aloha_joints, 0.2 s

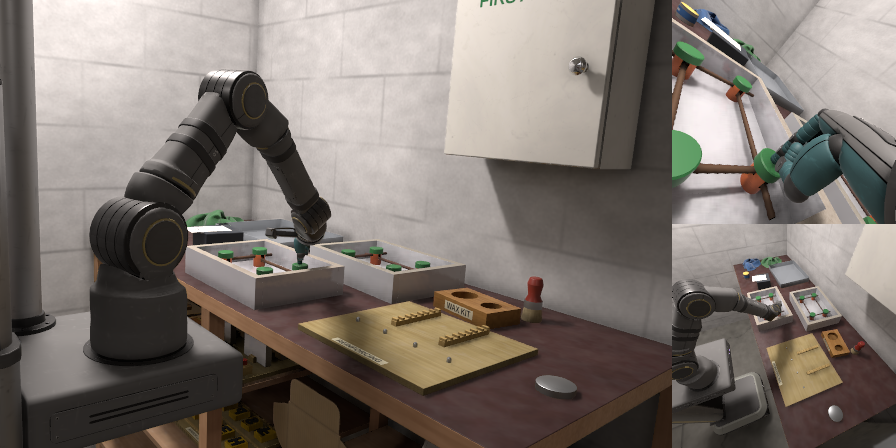R joints -15 33 4 104 -75 -30 55, 530 268 890, 16 33 -93, 61 71 35, 0, tips 17 37 67, 14 41 105, 5 37 63. Torso joints 512. Camera -231 -779 1199, 63 76 -17, 78 -63 6
[-0.257, 0.585, 0.064, 1.818, -1.307, -0.524, 0.965, 0.00, 0.017, 0.037, 0.067, 0.014, 0.041, 0.105, 0.005, 0.037, 0.063, 0.512]

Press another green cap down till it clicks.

[-0.260, 0.604, 0.063, 1.808, -1.318, -0.512, 0.973, 0.00, 0.017, 0.038, 0.067, 0.014, 0.040, 0.105, 0.005, 0.036, 0.063, 0.510]
